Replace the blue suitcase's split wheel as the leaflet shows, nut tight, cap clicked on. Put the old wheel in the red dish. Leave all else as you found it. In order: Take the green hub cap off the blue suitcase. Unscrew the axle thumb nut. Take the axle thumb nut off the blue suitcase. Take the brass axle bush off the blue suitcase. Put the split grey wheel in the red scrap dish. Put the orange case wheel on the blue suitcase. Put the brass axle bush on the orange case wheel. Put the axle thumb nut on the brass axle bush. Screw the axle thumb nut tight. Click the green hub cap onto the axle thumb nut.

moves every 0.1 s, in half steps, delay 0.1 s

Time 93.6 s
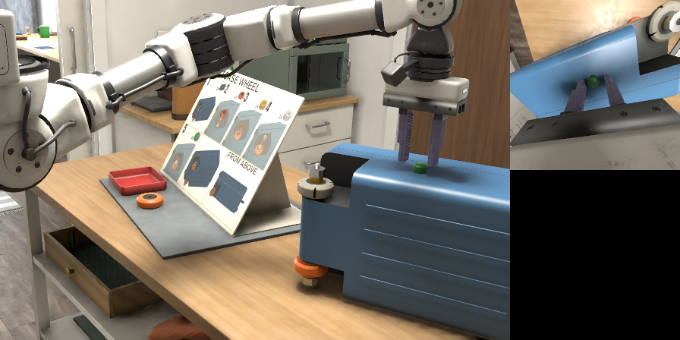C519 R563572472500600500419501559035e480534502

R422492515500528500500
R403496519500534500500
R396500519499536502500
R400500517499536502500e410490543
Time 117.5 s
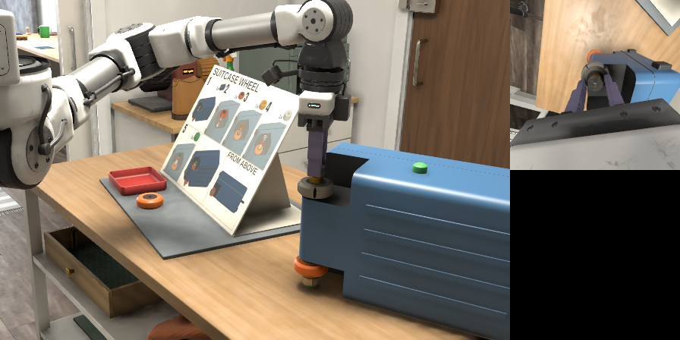C519 R527580479500600500528500596034e450541522

hold
R500500500500500500466
hold
R500500500
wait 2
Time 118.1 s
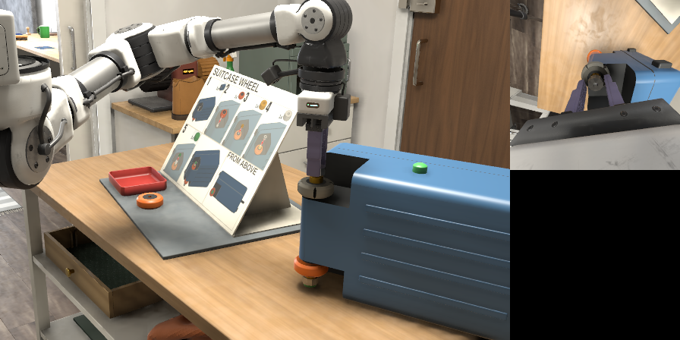C519 R527580479500600500528500596026e450541522

hold
R501500498499498502500
R501500498499464502500
R501500498500420500500
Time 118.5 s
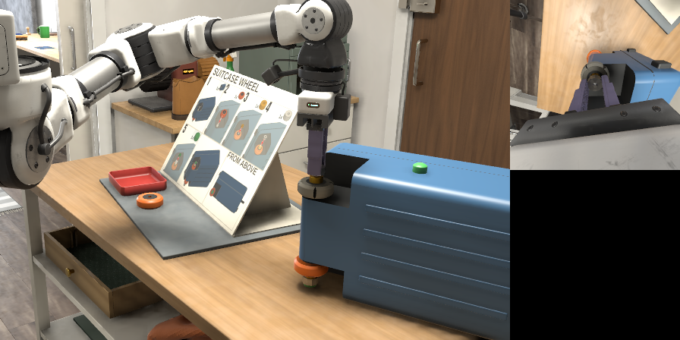C519 R527580479500600500525500597025e450540522

R500500500500396500500
R500500500500392500500
R500500500500392500500
R500500500500392500500e488464492
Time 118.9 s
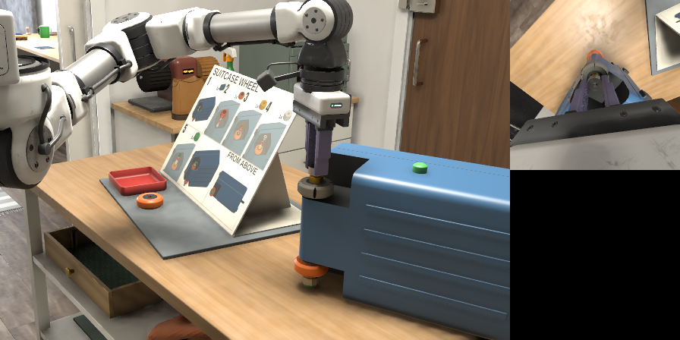C519 R527580479500600500451500587025e448534521

R500500500499392502500
R500500500499392502500
R500500500500392500500e495484497
R500500500500392500500e496494499
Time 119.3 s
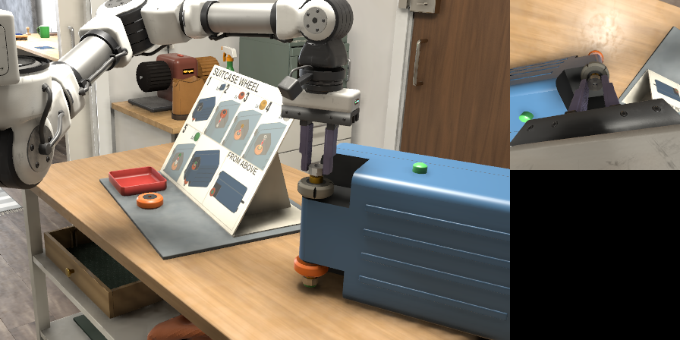C519 R527580479500600500403500523025e446528519

R500500500499392502500e501506503
R500500500499392502500e502504501
R497500501500394500500e498498499
R497500501500392500500e500502500
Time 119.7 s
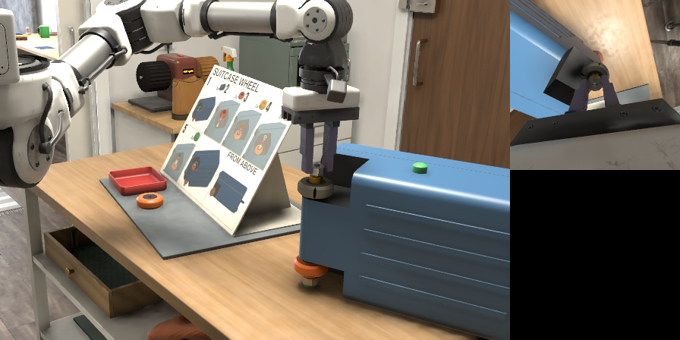C519 R527580479500600499416500445025e446528519

R497500501499392502500
R498500499499392502500e502504501
R498500499501392503500
R498500499499392502500e502504501
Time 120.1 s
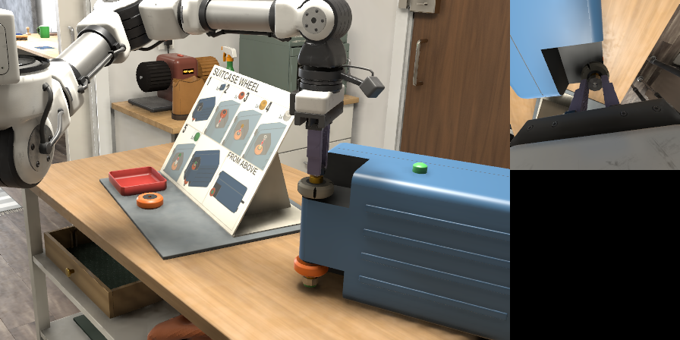C519 R528580479501600500483500402025e446527519

R498500499499392502500e501506503
R498500499499392502500e500500500
R498500499499392502500e500500500
R498500499499394502500e498496499
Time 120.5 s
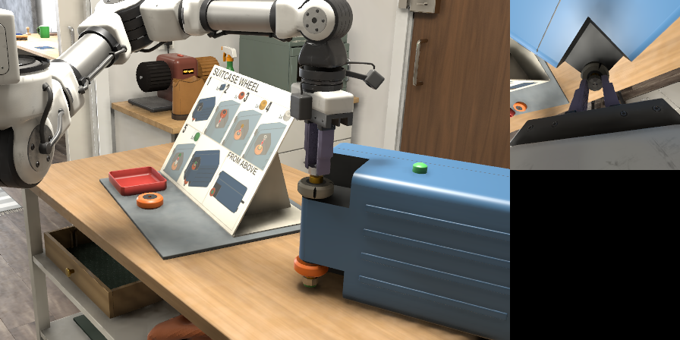C519 R527579479500600500560500420025e446527519

R498500499497394501500e501506503
R498500499497392501500e500500500
R498500499499392502500e499504502
R498500499499392502500e500502500
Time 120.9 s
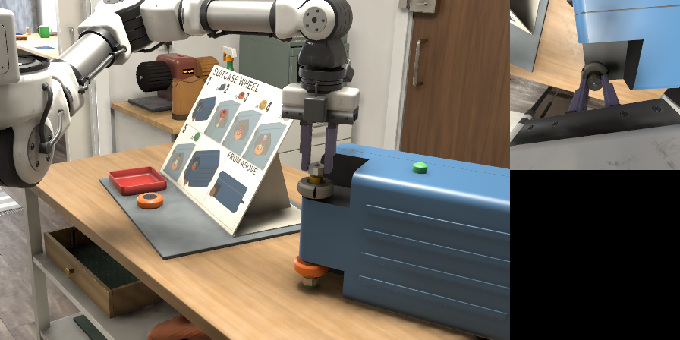C519 R527579479500600500599500488025e446527519

R499500497499392502500
R499500497499394502500
R499500497499428502500
R498500499499472502500
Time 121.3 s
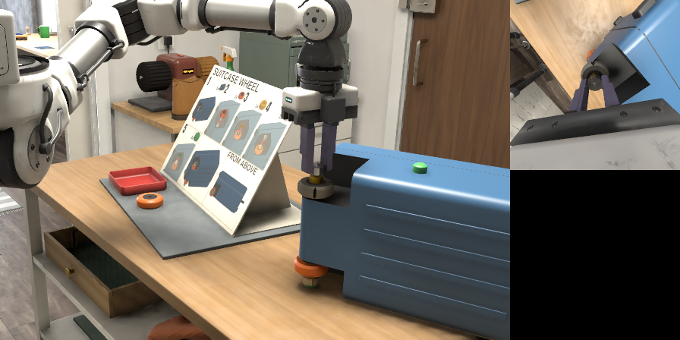C519 R527579479500600500579500561025e445522517

hold
hold
R499500497500500500510
R499500497500500500509
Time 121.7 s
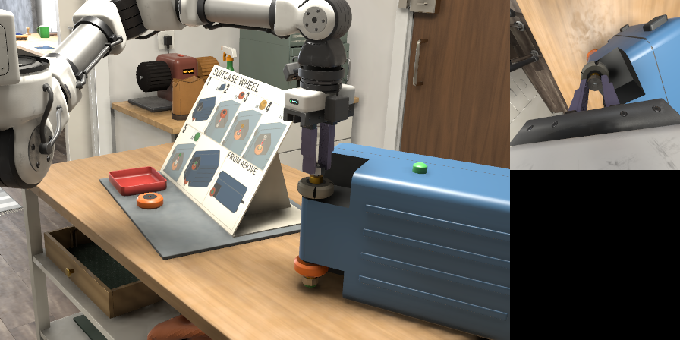C519 R527579479501600500575500566025e445522517

R499500497499502502500
R500500500
R501500503500518500500
R501500503500556500500e504528512
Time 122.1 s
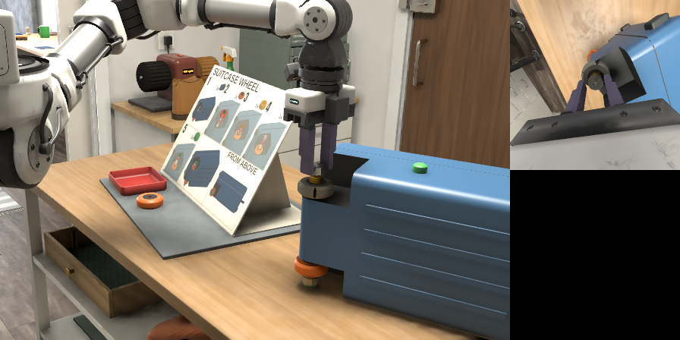C519 R527579479500600500579500562034e445522517

R500500500500590500500
R501500498500602500500
R500500500501604498500
R500500500501604498500
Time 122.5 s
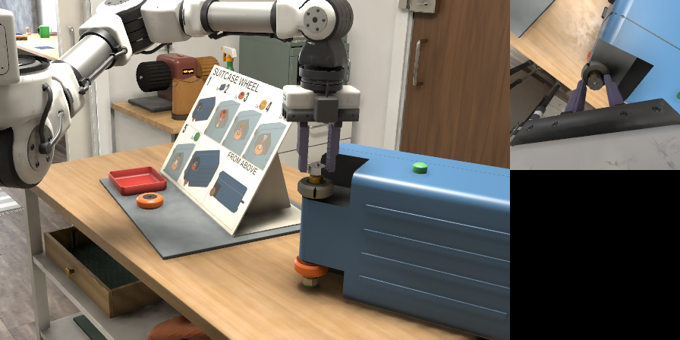C519 R527579479500600500600500494034e447530520

R500500500500604500500
R500500500500604500500e512538508
R500502500500604500500
R500500500500604500500e503512502
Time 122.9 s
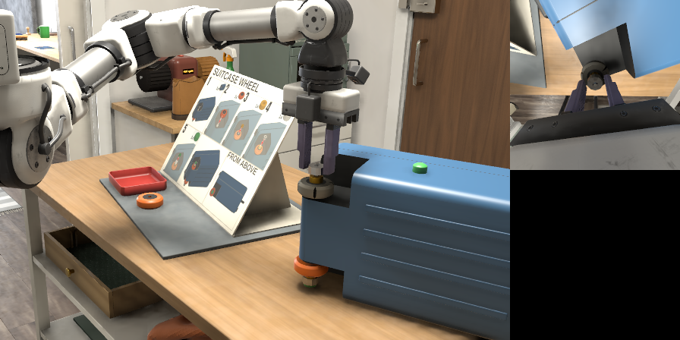C519 R527579479500600500566500425034e449538521

R500500500500604500500e497496501
R500500500499604497500
R500500500498606499500e496494499
R500502500500604500500
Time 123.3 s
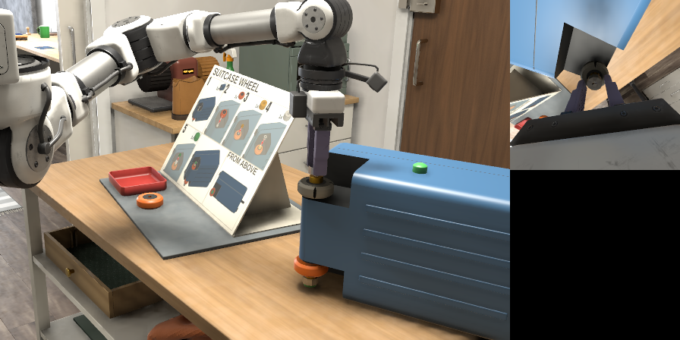C519 R527579479500600499493499400034e449537522

R500500500501604498500
R500500500501604498500e497496501
R500500500500604500500e497486498
R498498499500604500500
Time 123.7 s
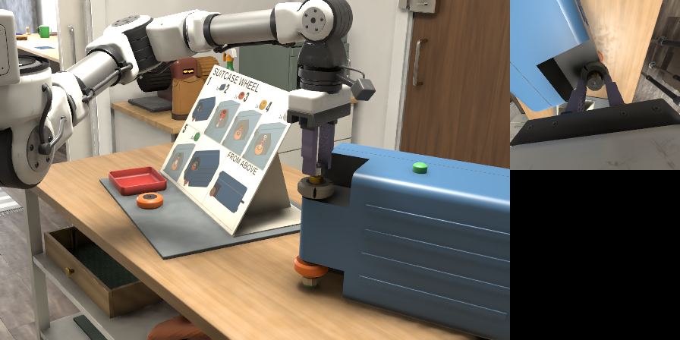C519 R527579479500600500424500435034e449537521

R500500500500604500500e498496499
R502502501500604500500
R500500500500604500500e502506501
R501500498500604500500e497494501
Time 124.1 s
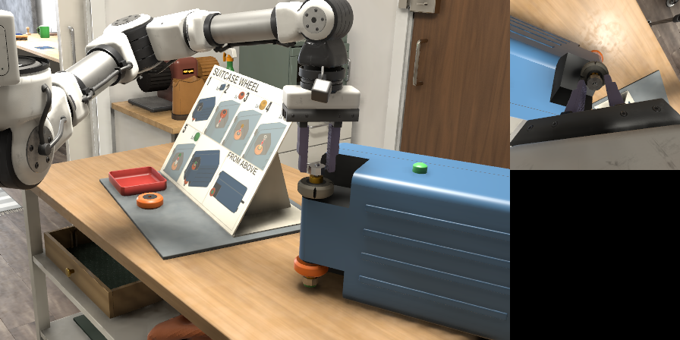C519 R527579479500600500400500508034e449538522

R500500500501604498500
R498500499501606498500e501510503
R500500500500588500500e497490498
R502500501500548500500
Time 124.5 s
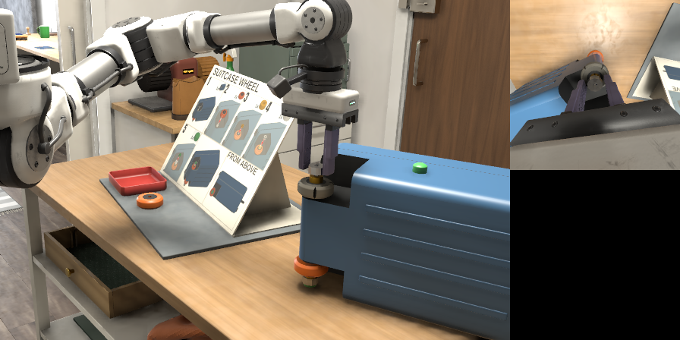C519 R527579479500600500432500573034e449537521

hold
hold
R500500500500498500466
hold
R498500499500500500500
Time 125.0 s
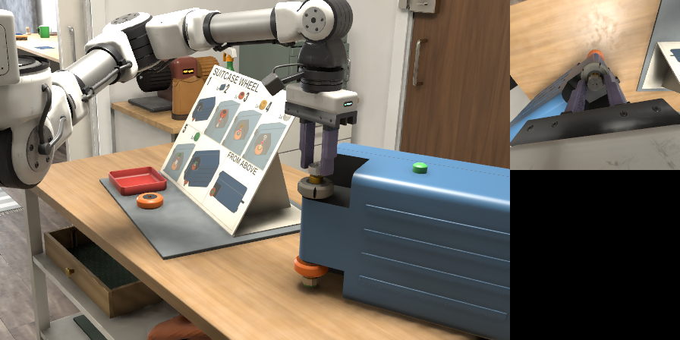C519 R527579479500600500436500577034e449537521

hold
R500500500
hold
R500500500500498500500
R500500500500466500500e495482497
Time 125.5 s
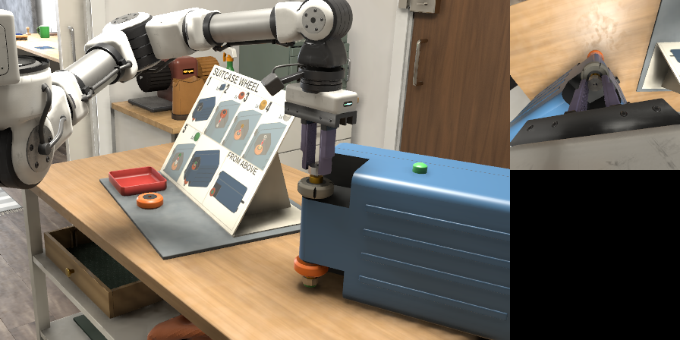C519 R527579479500600500436500577026e448537521

R500500500499424502500
R500498500499402502500
R500498500500398500500
R499498502500398500500
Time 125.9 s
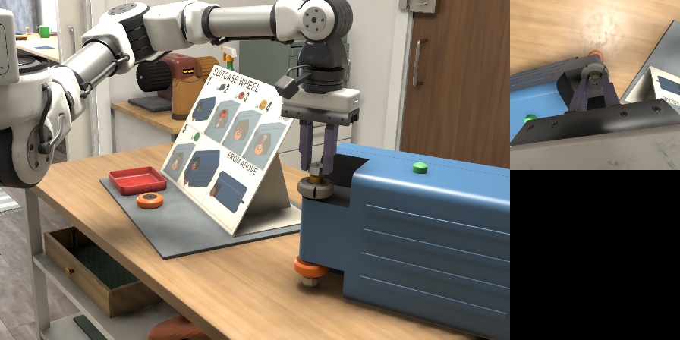C519 R527579479500600499405500531026e447530520

R499498502499396502500e498488496
R499498502499396502500e501496498
R499498502499398502500e501498498
R497498501501398503500e502504501
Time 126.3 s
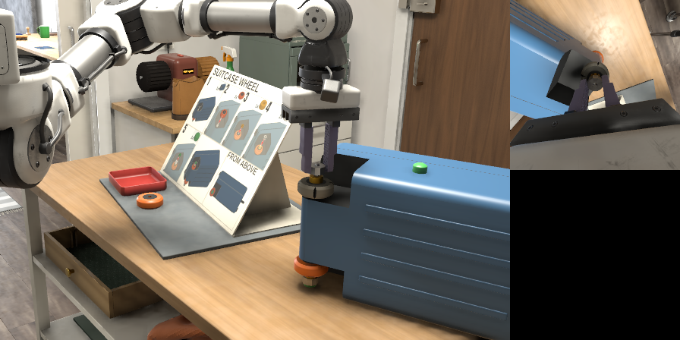C519 R527579479500600499411500455026e446528519

R497498501501398503500
R497498501499398502500e501498498
R497498501499396502500e500502500
R497498501499396502500e500498500
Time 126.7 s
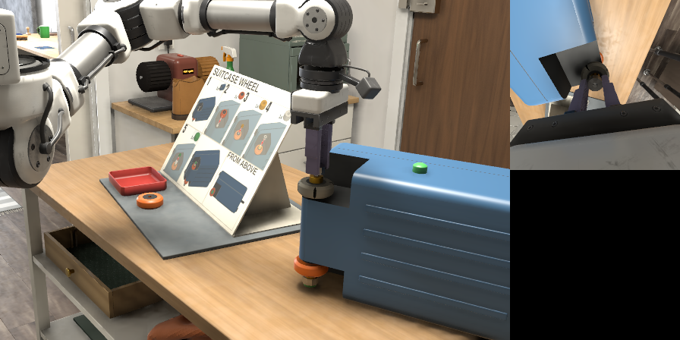C519 R528579479501600500468500405026e446528519

R497498501499398502500e502502501
R496498499499398502500e501498498
R497498498499398502500e502506501
R497498498499396502500
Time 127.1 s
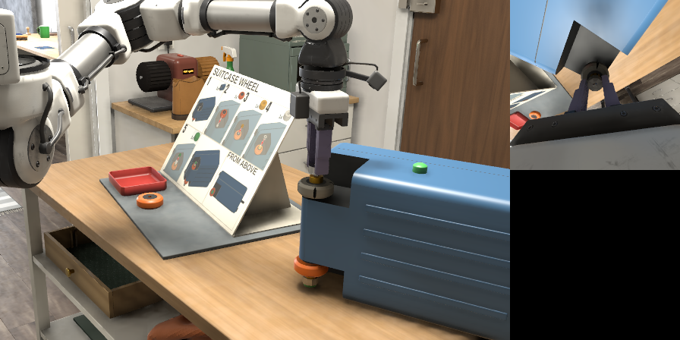C519 R528579479501600500544500410026e446528519

R497496498497394501500e502504501
R497496498497392501500e502504501
R497494498499394502500e503508502
R498496499499428502500e505514503
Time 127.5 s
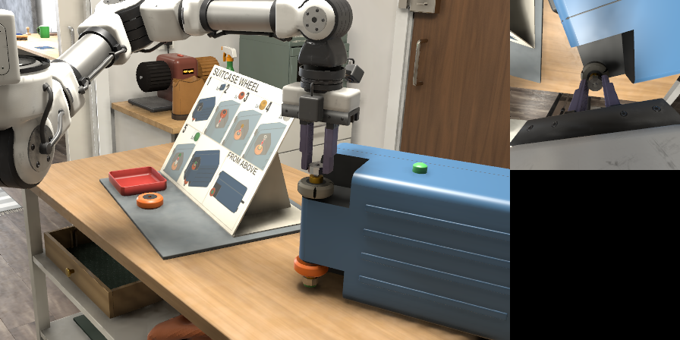C519 R527579479500600500595500469026e446528519

R499498497499472502500
hold
hold
R498482499
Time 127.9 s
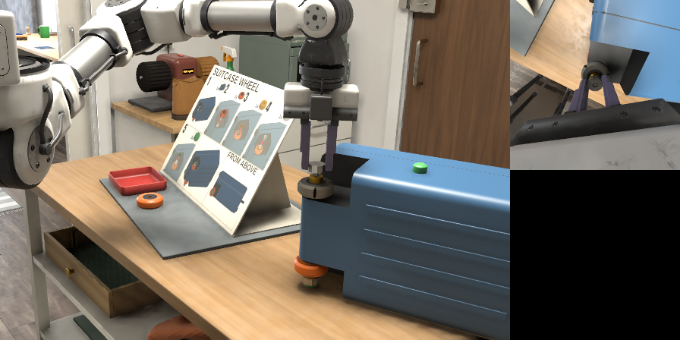C519 R527579479500600500600500491026e447529519

R503464499
R518460502
R540468508
R569484515
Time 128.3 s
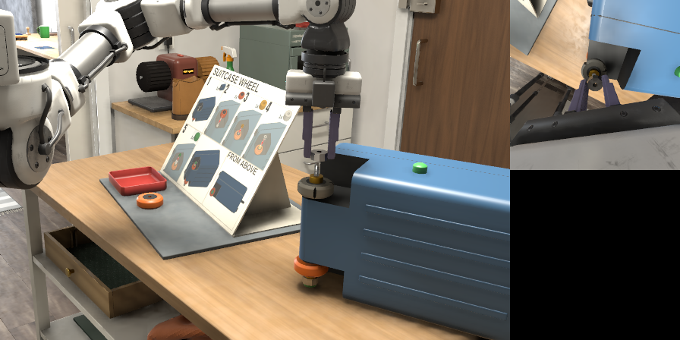C519 R530572479500600499600500491026e450526517

R591496518
R594500518
R585502517
R563506514
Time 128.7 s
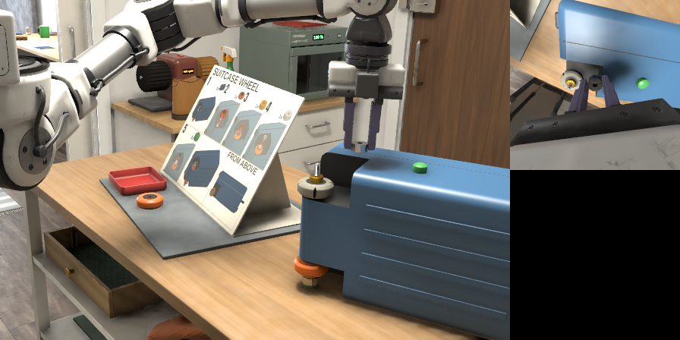C519 R549570483499600499600501491026e466527510

R540510508
R524512504
R517516504
R508518503
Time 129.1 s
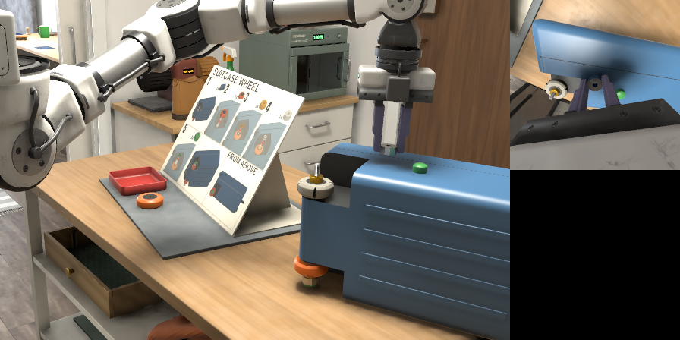C519 R557573484500600499600500491026e471529507

R503518502
R500512500
hold
R500504500
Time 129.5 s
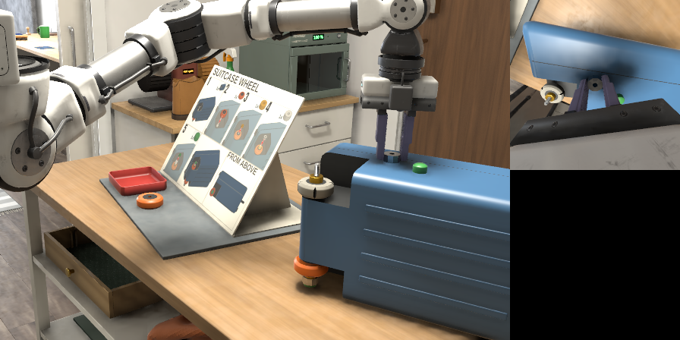C519 R558575484500600500600500491026e471530508

hold
R500500500
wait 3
R500500500500500500510
R500500500500500500509
hold
hold
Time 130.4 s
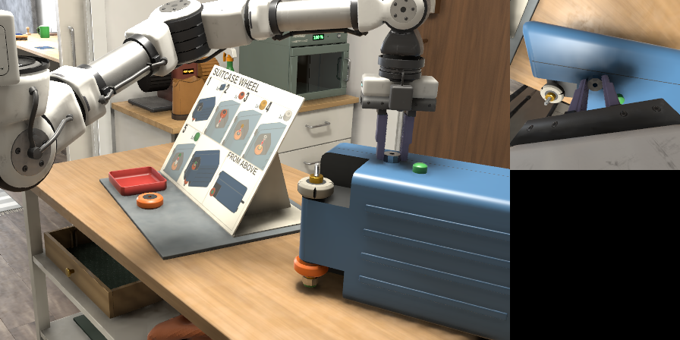C519 R558575484500600500600500491027e471530508

hold
R498490499
R494478498
R472476495
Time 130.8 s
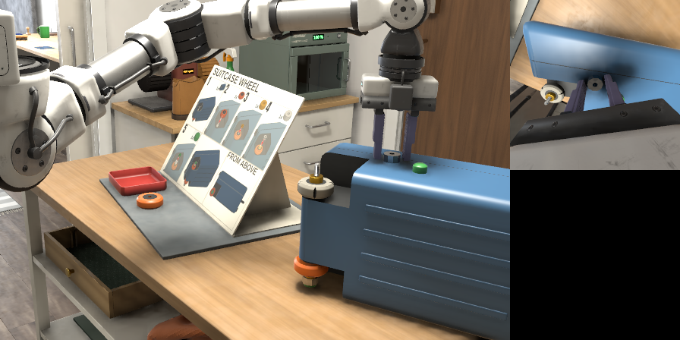C519 R558574484500600500600500491035e471529507

R442482490
R417490483
R401496479
R402504480
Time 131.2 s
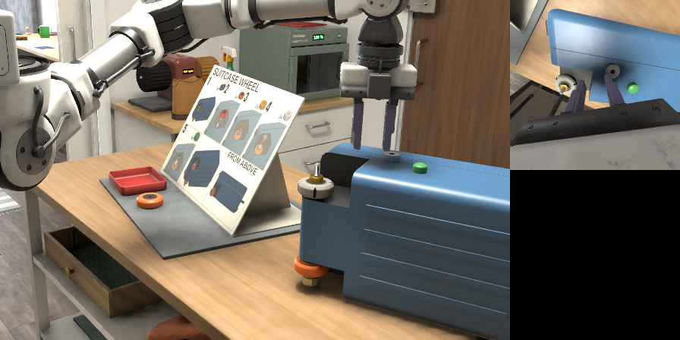C519 R544571482500600500600500491035e457525514

R413512482
R441532487
R473552494
R492554497
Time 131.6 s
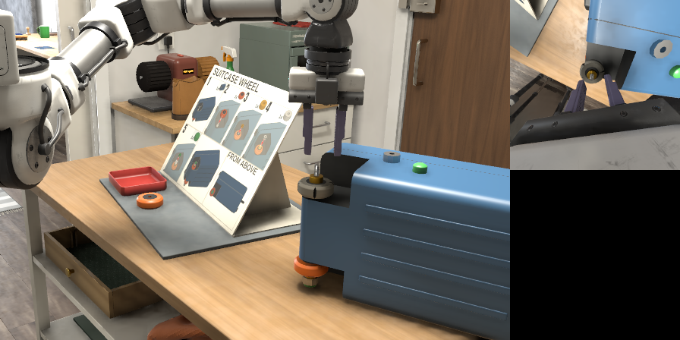C519 R528575479500600500600500491035e446526519

R498542499e502524508
R498524499
hold
hold
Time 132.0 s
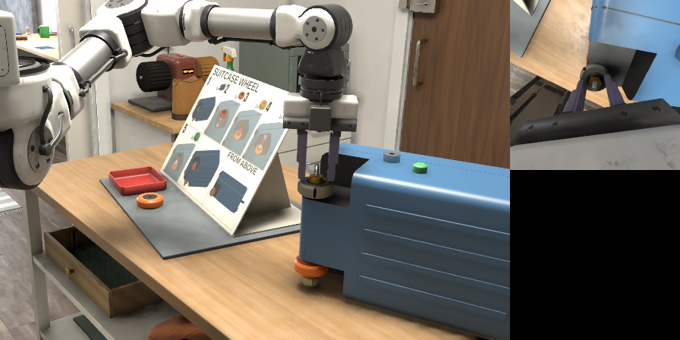C519 R527583479500600500600500491035e446530520

hold
R500500500500500500465
hold
hold
hold
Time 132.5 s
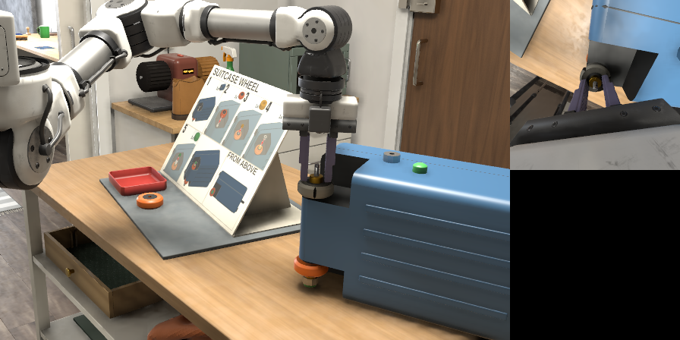C519 R527583479500600500600500491021e446530520

hold
hold
R500494500
R500476500
R502460501
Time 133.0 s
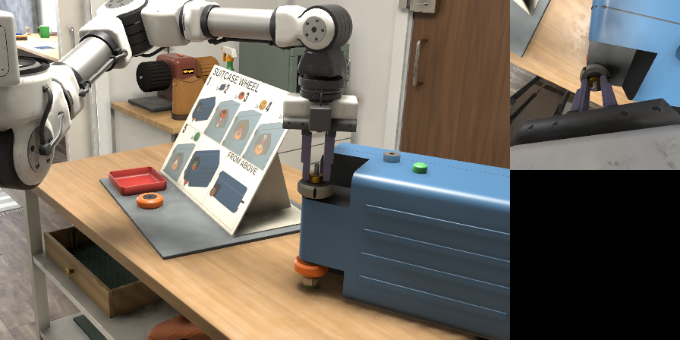C519 R527581479500600500600500491020e446529519

R503452499
R513454495
R536466490
R560480483
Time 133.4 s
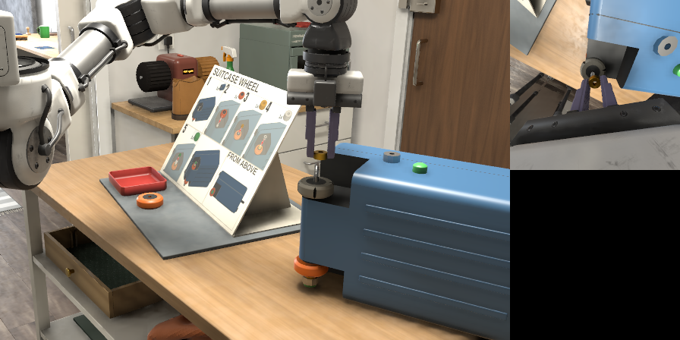C519 R531572478500600500600500491020e450524516

R576492477
R576500477
R558506481
R538510490501500498500
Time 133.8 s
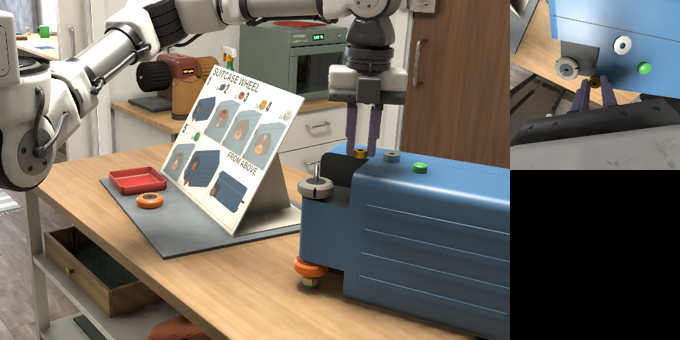C519 R546571472499600499600501491020e464524510

R523514494
R512516496
R507518497
R503516499
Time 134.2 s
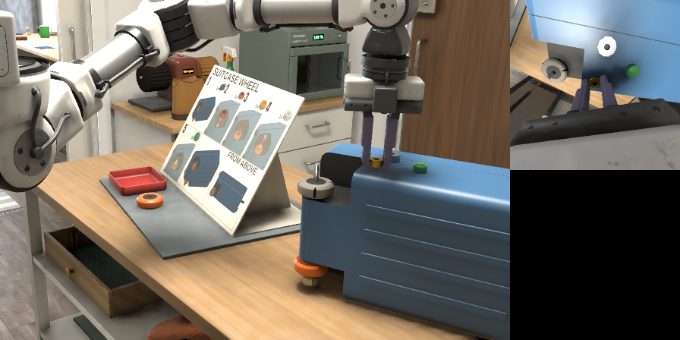C519 R549574472500600500600500491020e467526508

R500510500
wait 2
R500502500500500500540
R500502500500500500540
R500502500500500500540
R500502500500500500540
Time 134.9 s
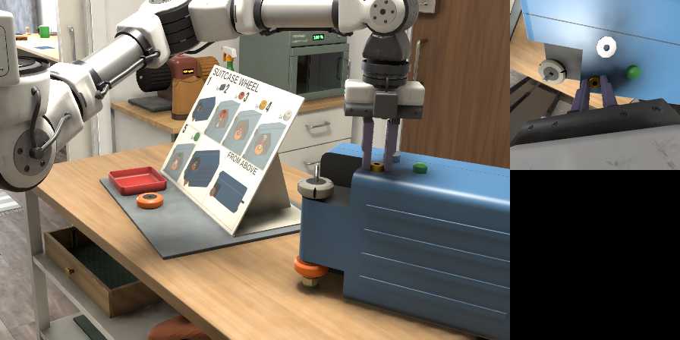C519 R549575472500600500600500491020e467526509

R500502500500500500540
R500500500500500500529
hold
hold
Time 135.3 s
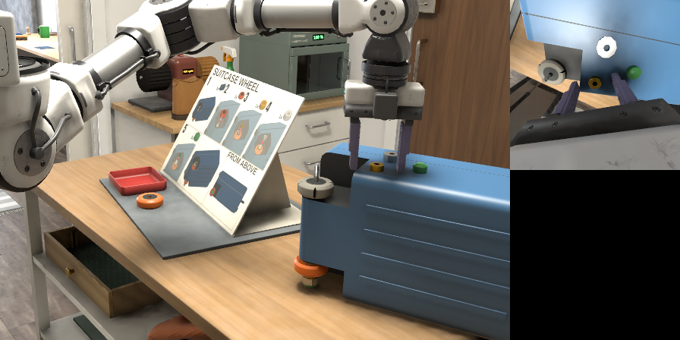C519 R549576472500600500600500491060e467527509

hold
hold
R499494502
R497482501
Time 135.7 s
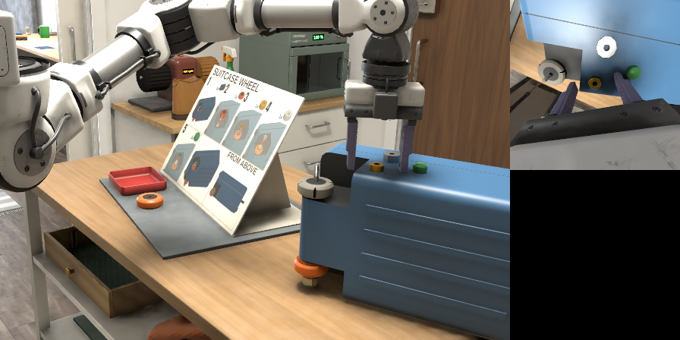C519 R549575472500600500600500491068e467526509

R485474504
R458478513
R432486522e440496532
R416496528
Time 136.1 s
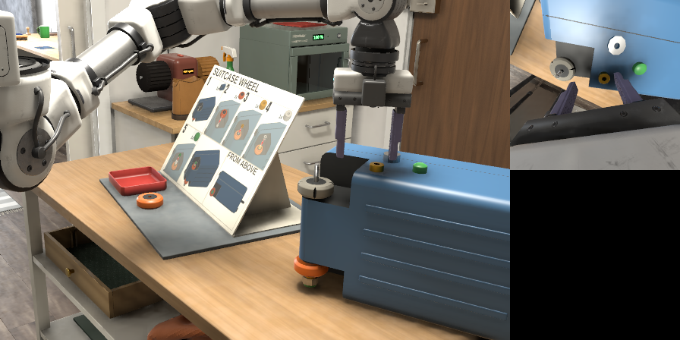C519 R541571474500600500600500490068e459524512

R417508526
R439526519
R466544511
R488562504
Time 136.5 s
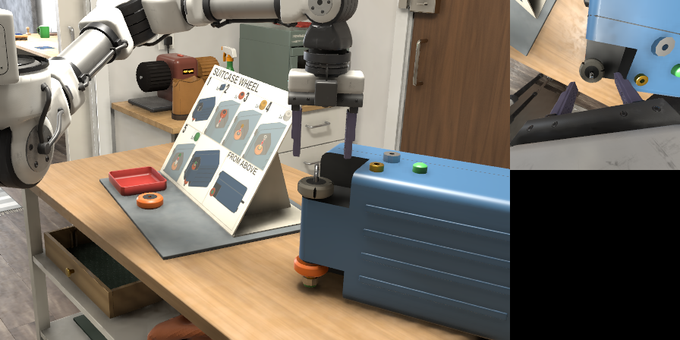C519 R528576479500600500600500491068e447526518

R496566502
R500552500
R498534499
hold
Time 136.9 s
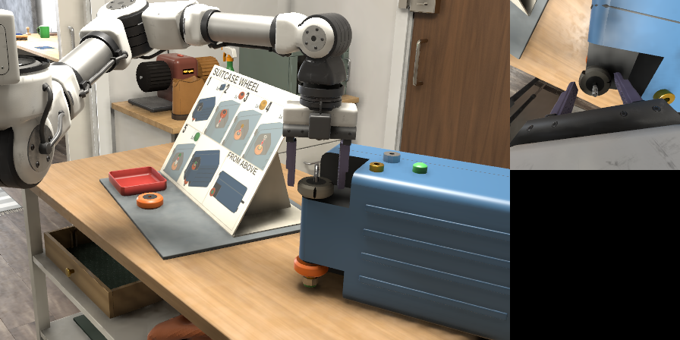C519 R527587479500600500600500491068e447531520

R500504500
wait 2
R500500500500500500460
R500500500500500500460
R500500500500500500460
hold
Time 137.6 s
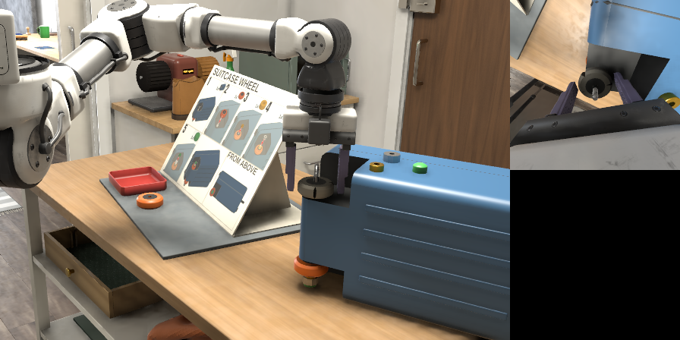C519 R527588479500600500600500491062e447531520

R500500500500500500460
R500500500500500500490
R500492500500500500490
R500472500500500500490
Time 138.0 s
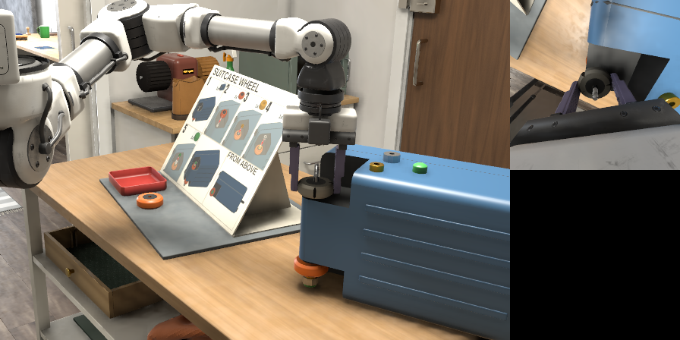C519 R527587479500600500600500491056e446531520

R500452500
R500436500
R494432506
R482448519e478486500
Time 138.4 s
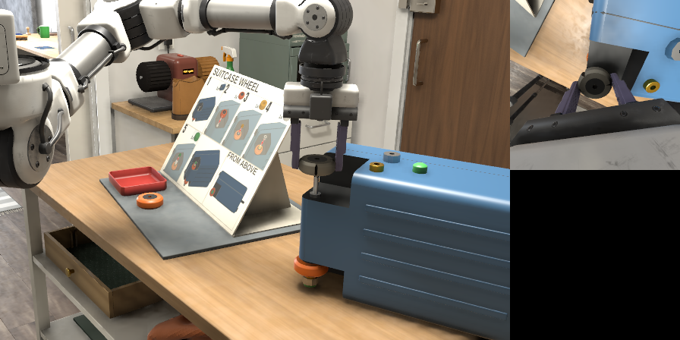C519 R527575479500600500600500491056e445525518

R465468541e457500510
R446488562
R432502575
R428510582
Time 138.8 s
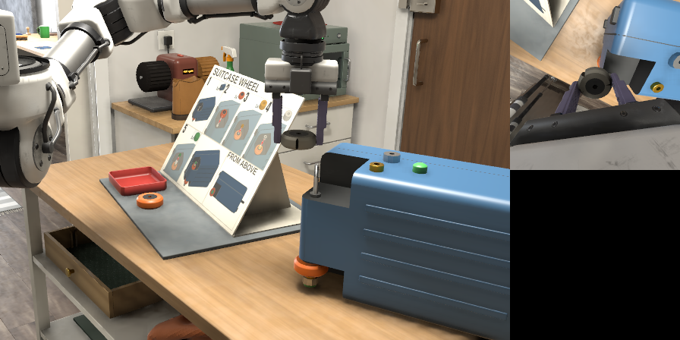C519 R516571492500600500600500491056e432526522

R428516582
R429518580
R429520580e420530504
R428522582e422532501
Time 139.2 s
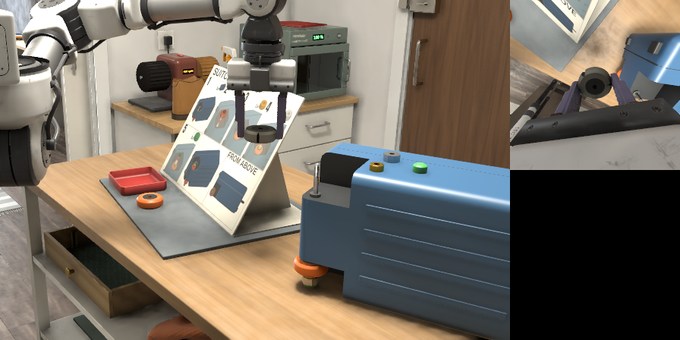C519 R501575510500600500600500490056e413532524

R428522582e426530496
R429522580
R429522580
R429522580
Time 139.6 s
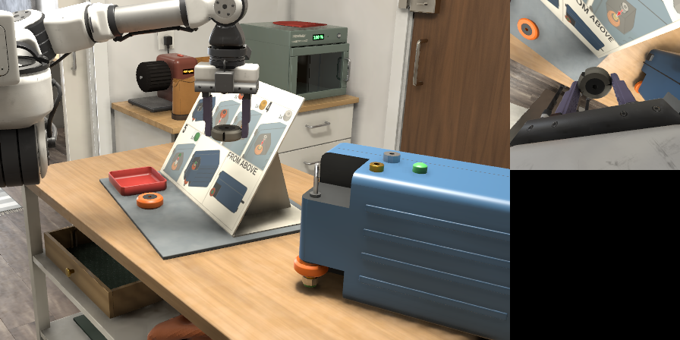C519 R486580528500600500600500490056e397538522

R430524578e444498479
R429522580e448490477
R429520580
R429524580
